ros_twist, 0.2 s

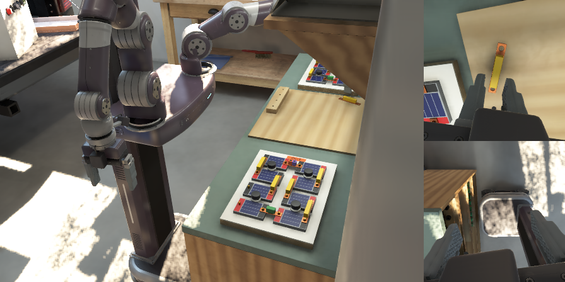R 102 -422 158, 0 1 -100, -99 -17 0, 94. L 578 456 69, 11 5 -99, -34 -94 -8, 26. Base. Camera 681 -1011 782, -37 75 -56, 91 40 -7

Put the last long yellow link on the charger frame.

right_twist: {linear: {x: 0.000, y: 0.000, z: 0.000}, angular: {x: 0.00, y: 0.00, z: 0.00}}
right_gripper: {position: 0.094}
left_twist: {linear: {x: 0.007, y: -0.007, z: -0.023}, angular: {x: 0.00, y: 0.05, z: 0.00}}
left_gripper: {position: 0.026}
cmd_vel: {linear: {x: 0.000, y: 0.000}, angular: {z: 0.00}}
